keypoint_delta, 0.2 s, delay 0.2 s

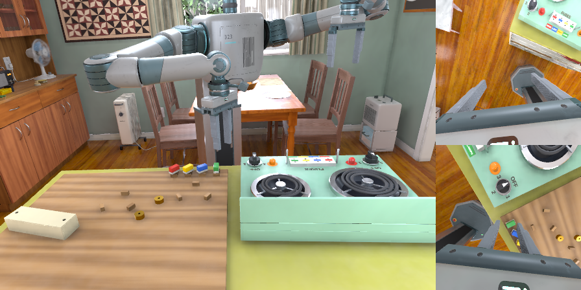R -5 380 884, 1 100 0, -62 0 -79, 48. L 475 178 1143, 0 100 0, -88 0 -47, 128. Base. Camera 507, -2 40 92, 100 5 0

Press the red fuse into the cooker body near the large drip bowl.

R385522506501500498494499503 L500500500500500500500500500 B500500500
